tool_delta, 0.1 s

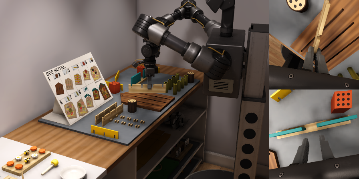R 89 796 2480, -30 94 16, 47 0 88, 26. L 84 796 2086, 0 100 0, -4 0 100, 5. Base. Camera 1681, 0 36 93, 100 0 0

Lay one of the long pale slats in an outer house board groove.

R500500500 L485534498500500519495 B500500500
